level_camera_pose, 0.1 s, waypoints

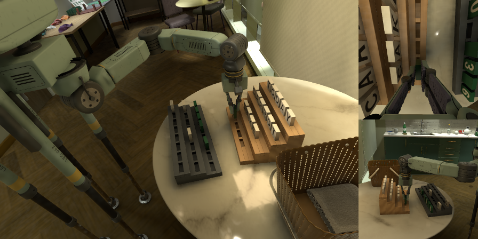R 124 517 615, 0 100 0, -100 0 2, 11. Base. Camera 1346, -13 65 75, 98 19 0
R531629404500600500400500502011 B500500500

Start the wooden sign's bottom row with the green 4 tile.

R531630404500600500400500502000
